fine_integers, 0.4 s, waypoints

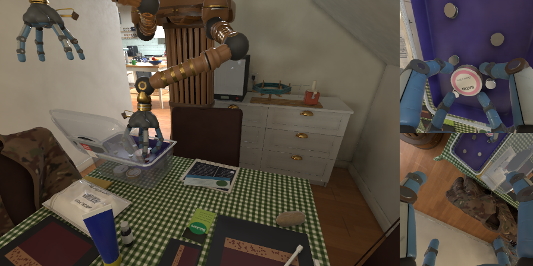R 766 -241 522, 5 5 -100, 98 -20 4, 195, tips 0 -110 179, 109 0 179, 0 109 179, -109 0 179. L 741 91 130, 26 -2 -97, -73 -66 -18, 77, tips 0 48 178, 48 0 179, 0 -48 179, -48 0 178. Camera 1386 584 572, -86 -29 -42, -32 95 -1
76632,-24111,52177,-24237,-19895,-1126,19540,0,-10957,17894,10937,2,17899,0,10938,17899,-10937,2,17900,74142,9140,13011,-27581,12536,-3779,7727,0,4841,17835,4842,10,17863,2,-4846,17861,-4813,17,17814

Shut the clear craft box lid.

76628,-24101,52181,-24235,-19895,-1149,19540,0,-10955,17894,10935,2,17900,1,10935,17900,-10935,2,17900,74134,9116,13220,-27580,12533,-3771,7883,0,4946,17835,4926,10,17862,2,-4930,17860,-4834,17,17808
